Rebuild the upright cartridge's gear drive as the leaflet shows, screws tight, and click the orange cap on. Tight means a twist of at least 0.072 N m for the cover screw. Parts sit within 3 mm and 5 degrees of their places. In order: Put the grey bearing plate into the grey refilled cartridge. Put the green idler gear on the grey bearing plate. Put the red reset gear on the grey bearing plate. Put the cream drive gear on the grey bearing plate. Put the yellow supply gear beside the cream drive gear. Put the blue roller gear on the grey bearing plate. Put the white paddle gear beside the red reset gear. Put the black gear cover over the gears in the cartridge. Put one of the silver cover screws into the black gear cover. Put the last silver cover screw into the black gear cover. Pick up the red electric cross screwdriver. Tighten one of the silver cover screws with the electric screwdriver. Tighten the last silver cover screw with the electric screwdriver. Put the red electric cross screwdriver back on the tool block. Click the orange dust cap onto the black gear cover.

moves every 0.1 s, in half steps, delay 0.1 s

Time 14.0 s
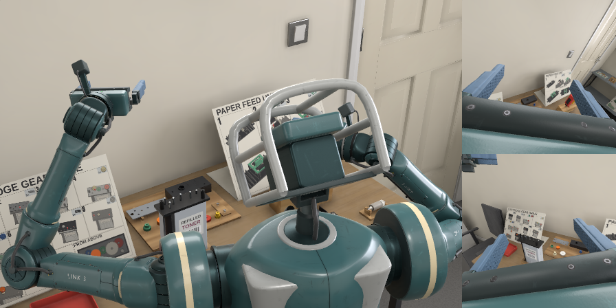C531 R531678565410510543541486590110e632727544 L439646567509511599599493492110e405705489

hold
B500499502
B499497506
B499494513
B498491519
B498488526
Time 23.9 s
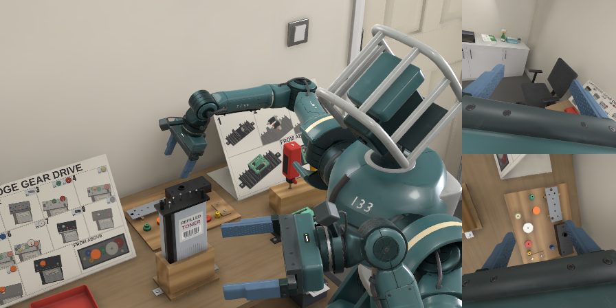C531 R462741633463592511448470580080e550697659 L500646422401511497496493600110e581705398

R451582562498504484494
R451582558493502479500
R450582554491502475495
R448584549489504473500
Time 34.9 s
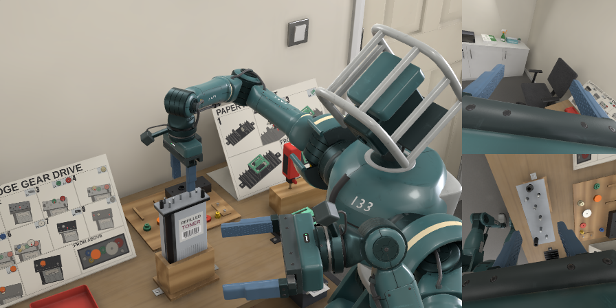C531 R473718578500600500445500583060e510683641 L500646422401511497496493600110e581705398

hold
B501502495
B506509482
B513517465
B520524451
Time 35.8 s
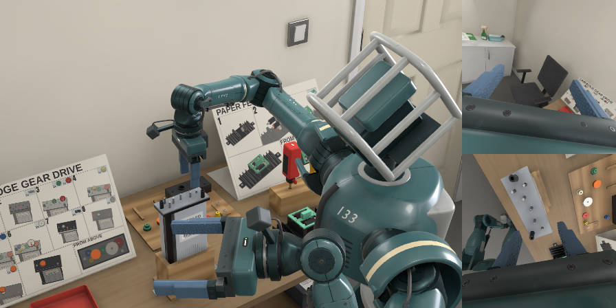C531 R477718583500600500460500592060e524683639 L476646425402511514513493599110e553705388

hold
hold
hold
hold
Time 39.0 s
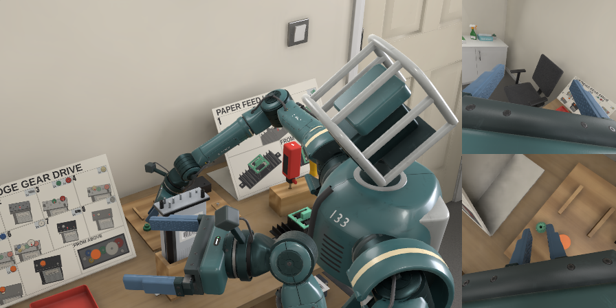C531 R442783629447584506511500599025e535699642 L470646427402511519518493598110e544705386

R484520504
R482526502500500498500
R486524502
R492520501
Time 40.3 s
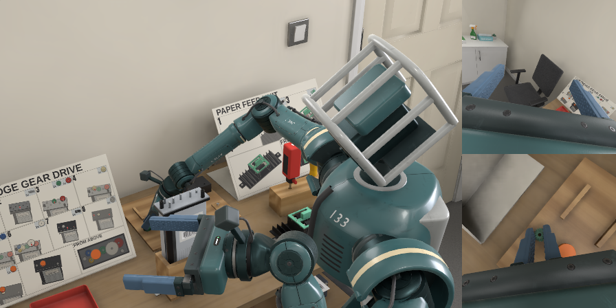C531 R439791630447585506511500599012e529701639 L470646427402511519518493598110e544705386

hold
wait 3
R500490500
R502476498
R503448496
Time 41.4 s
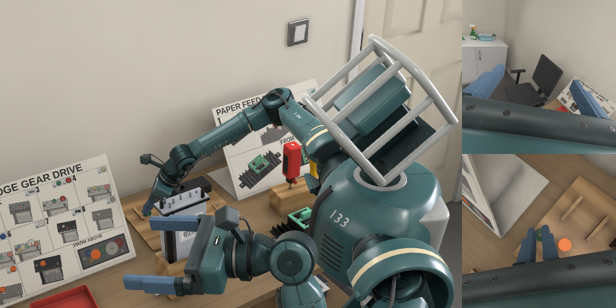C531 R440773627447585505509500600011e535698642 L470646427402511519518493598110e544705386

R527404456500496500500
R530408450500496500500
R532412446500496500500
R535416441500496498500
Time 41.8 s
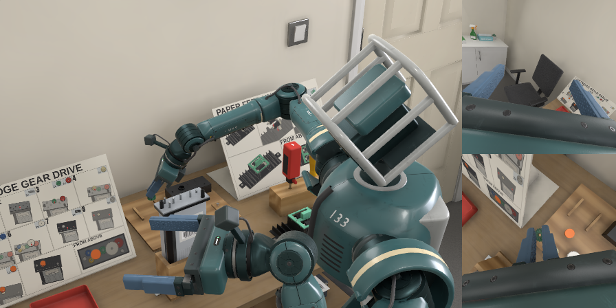C531 R447750616446584503506500600011e544695645 L470646427402511519518493598110e544705386

R537420437500496498500
R538422433500496500500
R540424431500496500500
R542428428500496498500
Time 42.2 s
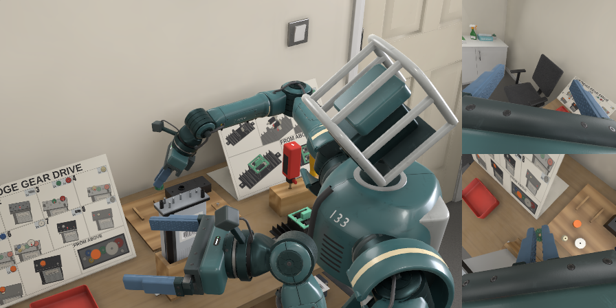C531 R454736604446584502503499600011e546694645 L470646427402511519518493598110e544705386

R543432424500496498500
R545438422500496498500e473476491 Le498500500
R545446420500496500500
R541466426498496500500
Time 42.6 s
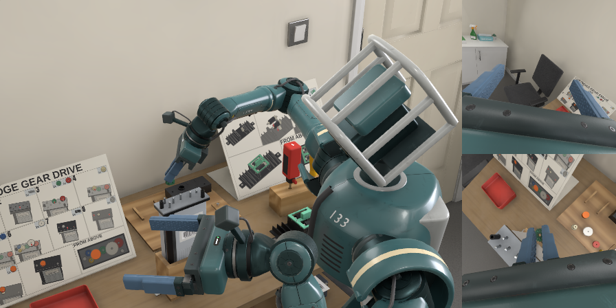C531 R464720587446584501500499600011e540689643 L470646427402511519518493598110e544705386

R535490437498496498500
R521506461
R510512483
R503510496
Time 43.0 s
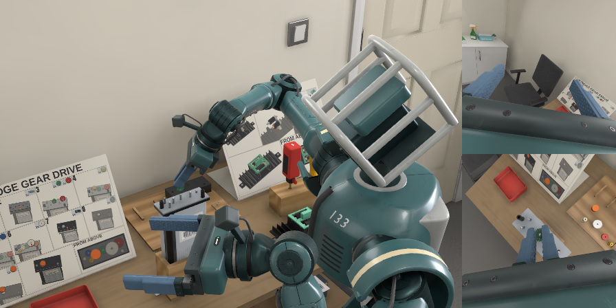C531 R469719578447585499498500600011e536687642 L470646427402511519518493598110e544705386

R500504500
hold
hold
R500502500
R500506500
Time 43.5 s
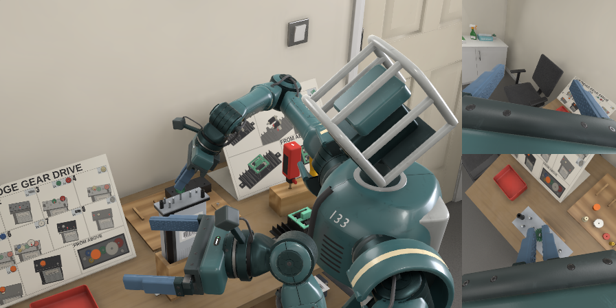C531 R469720578447585499498500600011e536687642 L470646427402511519518493598110e544705386

R500508500
R500510500
R500510500
R500510500
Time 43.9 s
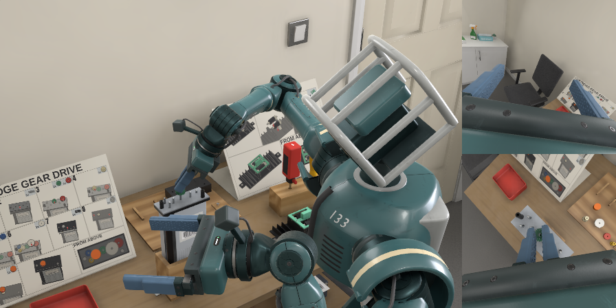C531 R470722578447585499498500600011e536688642 L470646427402511519518493598110e544705386

R500508500
hold
R500502500
hold
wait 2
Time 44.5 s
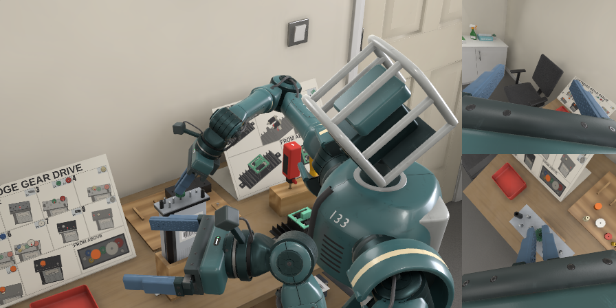C531 R469724578447585499498500600011e537688642 L470646427402511519518493598110e544705386

R500504500
R500508500
R500512500
R500514500
R500512500
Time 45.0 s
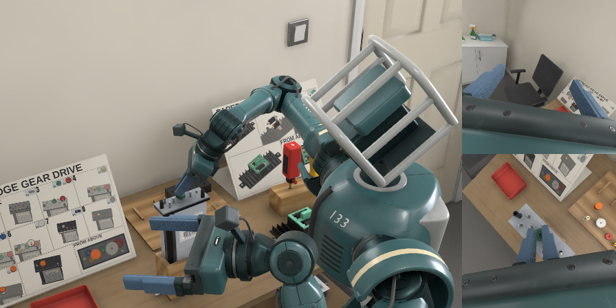C531 R469725578447585499498500600011e537689642 L470646427402511519518493598110e544705386

R500508500
hold
hold
hold
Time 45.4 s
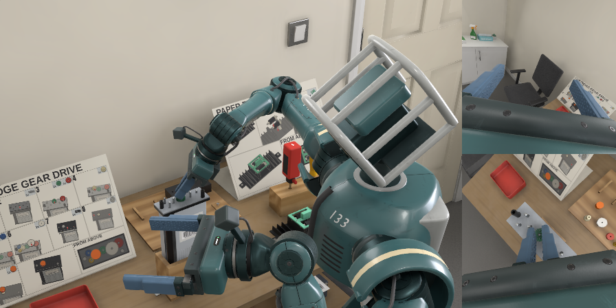C531 R470727578447585499498500600011e537689642 L470646427402511519518493598110e544705386

R500500500500500500510
R500500500500500500507
hold
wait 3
R500488502
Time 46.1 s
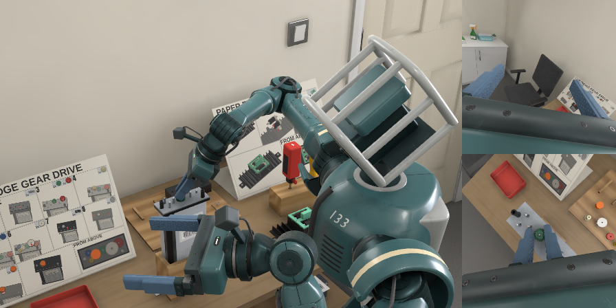C531 R470727578447585499498500600018e537689642 L470646427402511519518493598110e544705386

R501476506500502500500
R505468526500506498500
R512470549502512496503
R517496572501516494500
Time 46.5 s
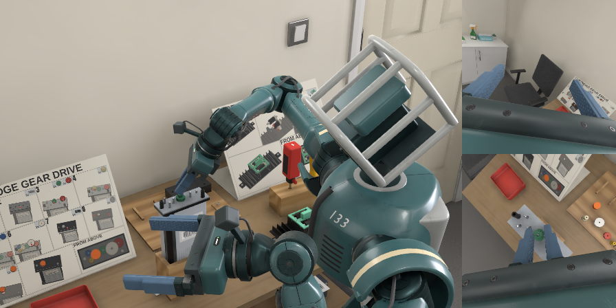C531 R470723580447585500500500600018e538689643 L470646427402511519518493598110e544705386

R519528586499518494504
R519552590499518494500
R521562586499518494503
R520570582499518492500
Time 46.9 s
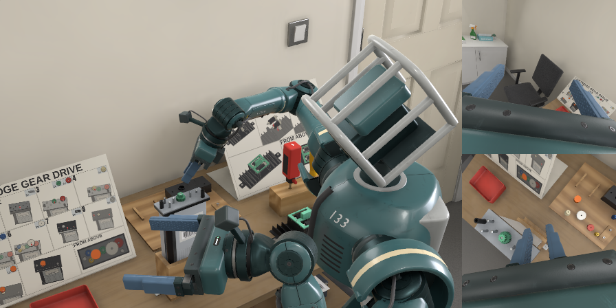C531 R474728599452587507514500599027e555696647 L470646427402511519518493598110e544705386

R520574580499518492503e563524500
R517576576499518494500
R517576574499518494503
R517580572499520492500
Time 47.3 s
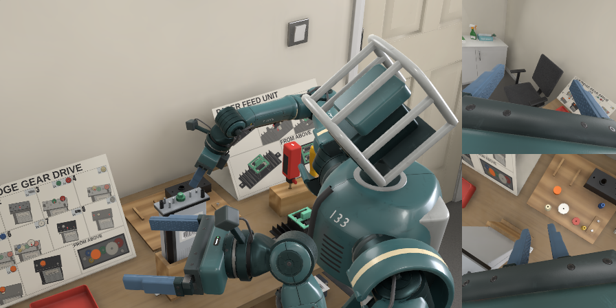C531 R478744615457590512527500596033e567699647 L470646427402511519518493598110e544705386

R516580569497520494504
R516584565497518494500
R516586563497518494500e512504499
R515590557497518494500e500502500
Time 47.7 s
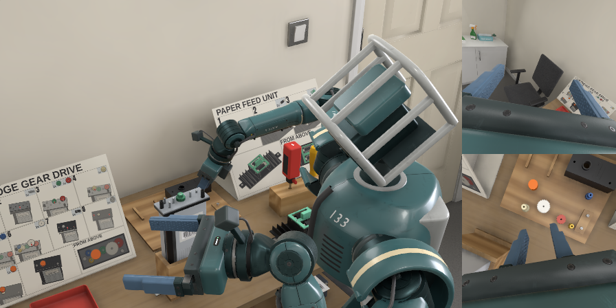C531 R482761630464592516540500592037e571699646 L470646427402511519518493598110e544705386

R512590551497518494500e488500501
R511588539497516494500
R507578527498514496503
R504556514500508498500
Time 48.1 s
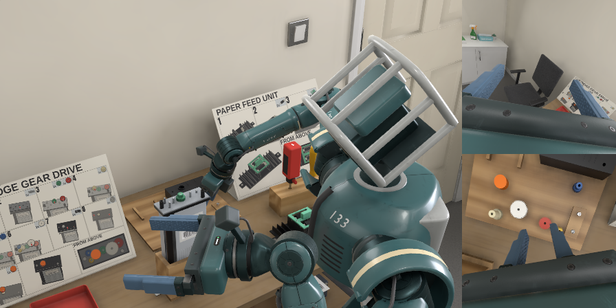C531 R484780640470594518551500586037e567699647 L470646427402511519518493598110e544705386

R503532506500504498500
R500514502
R500504500
hold
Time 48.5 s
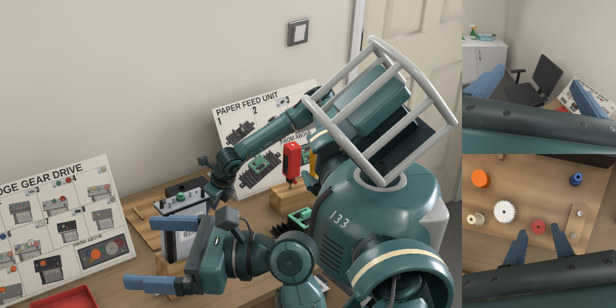C531 R485786641472594518553500585040e564698647 L470646427402511519518493598110e544705386

hold
R494506503
R488514503
R487524506
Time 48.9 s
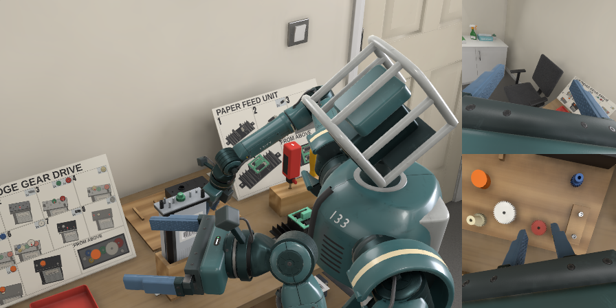C531 R484787641471594518553500585040e564698647 L470646427402511519518493598110e544705386

R489528505
R493522505500500502500
R498514500
R500506500
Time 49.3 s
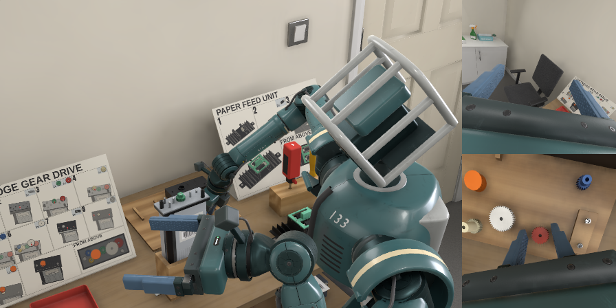C531 R482792642471594518553500585040e558698647 L470646427402511519518493598110e544705386

R500502500
hold
R500500500500500500473
hold
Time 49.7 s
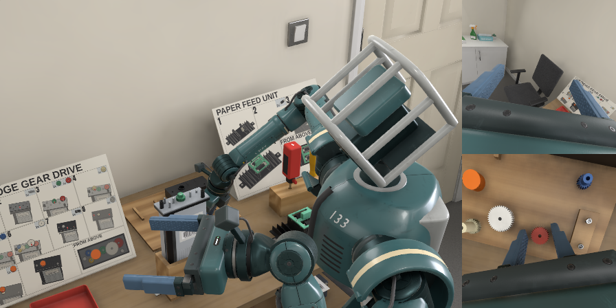C531 R482793642471594518553500585040e558698647 L470646427402511519518493598110e544705386

hold
hold
hold
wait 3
R500490498500502500500
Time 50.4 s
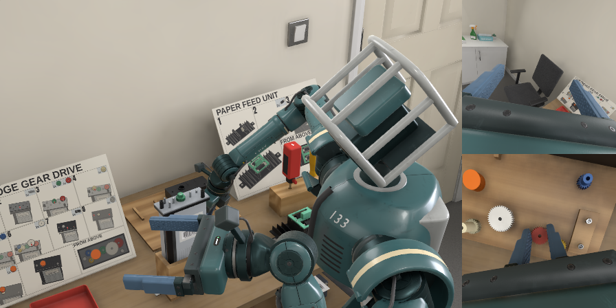C531 R482793642471594518553500585026e558698647 L470646427402511519518493598110e544705386

R502474498500504500500
R501444494500510500500
R501418488500516500500
R499400476500522500500
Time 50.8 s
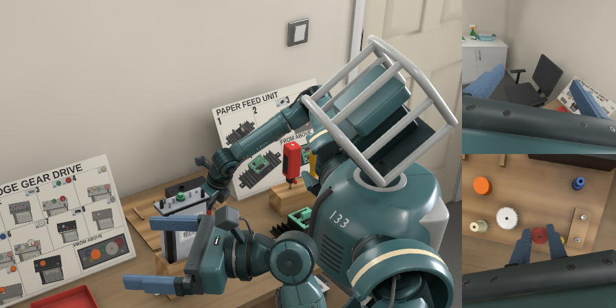C531 R482784641472594520558500582026e561698647 L470646427402511519518493598110e544705386

R500396464500524498500
R498396452500526498500
R497400446500526500500
R496404438500526500500
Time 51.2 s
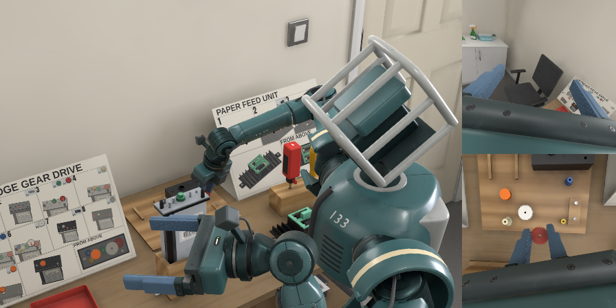C531 R482763633476594524571500571026e564698647 L470646427402511519518493598110e544705386

R496406432500526500500
R497410426500526498500
R496414420500526498500
R496420416500526500500
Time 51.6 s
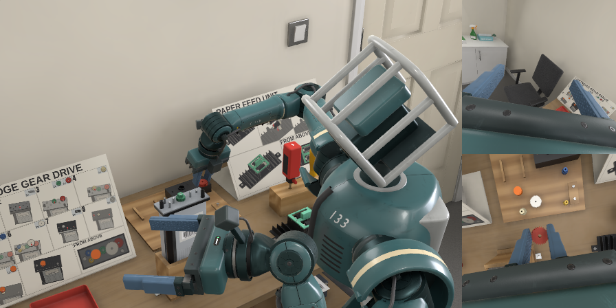C531 R481743619481594528583500556026e555696647 L470646427402511519518493598110e544705386

R496424414500528500500
R495428410498526500500e405456467
R495436406498526498500
R495456412500524500500
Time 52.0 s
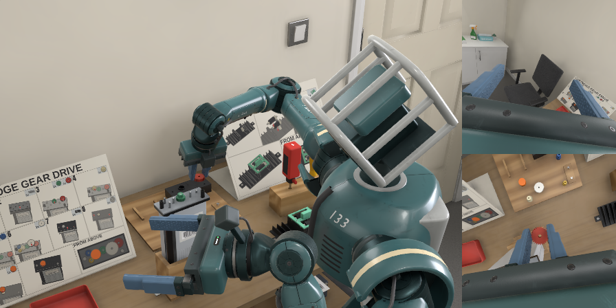C531 R480726598487594532593500537026e532687640 L470646427402511519518493598110e544705386

R497482424500520500500e430466458
R498500452500512500500e460474473
R497510478e484486488
R499510494498502500500e498496498
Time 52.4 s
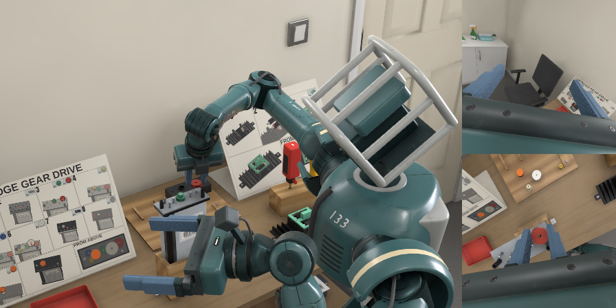C531 R480724587490594534596500528026e522681634 L470646427402511519518493598110e544705386

R500504500
hold
hold
R500502500
R500506500
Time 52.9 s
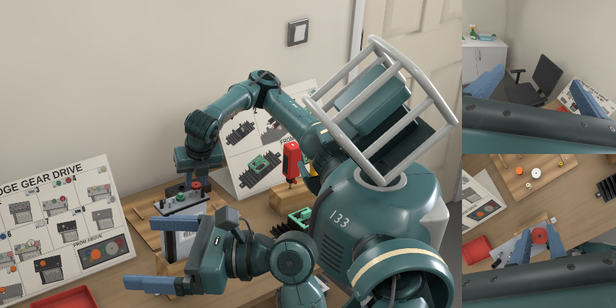C531 R480725587490594533596500528026e522681634 L470646427402511519518493598110e544705386

R500508500
R500510500
R500510500
R500510500
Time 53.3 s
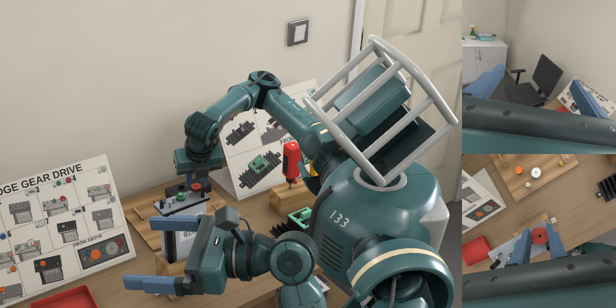C531 R480726587490594533596500528026e522682634 L470646427402511519518493598110e544705386

R500508500
R500506500
hold
hold
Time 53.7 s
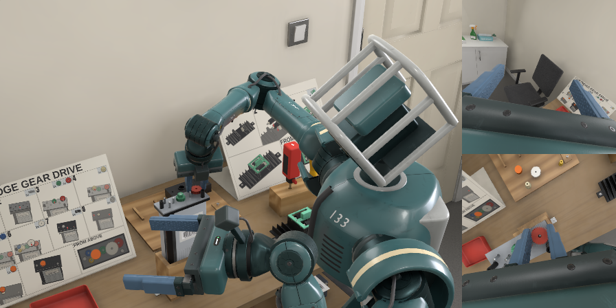C531 R480728587490594533596500528026e522682634 L470646427402511519518493598110e544705386

R500504500
R500506500
R500506500
R500504500
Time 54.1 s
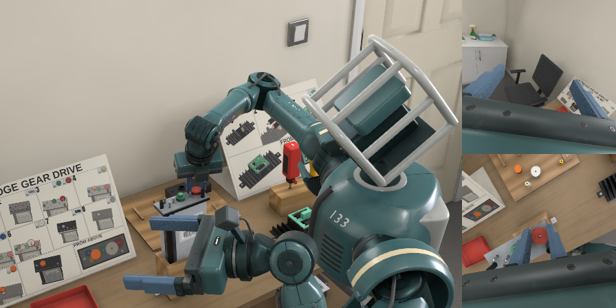C531 R480729587490594533596500528026e522682634 L470646427402511519518493598110e544705386

hold
hold
R500502500500500498510
R500502500500500500507
R500502500500500500500
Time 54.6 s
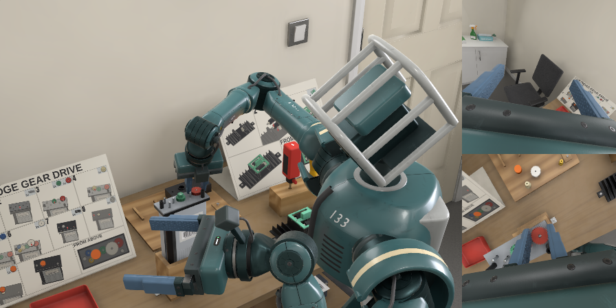C531 R480729587491594533596500528036e522683634 L470646427402511519518493598110e544705386

hold
hold
hold
R498490502500498500500
R497478508500494500500
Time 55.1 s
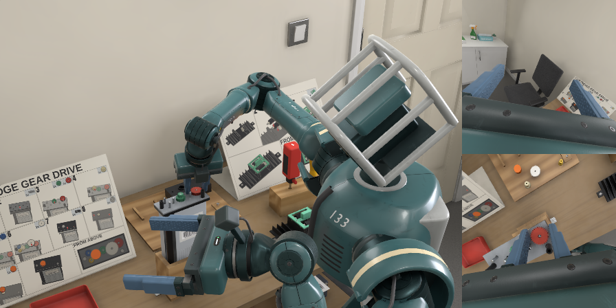C531 R480729587491594533596500528033e522683634 L470646427402511519518493598110e544705386

R489472526502484502500
R481474543504472502500
R475488557504466502500
R472506566504462502500
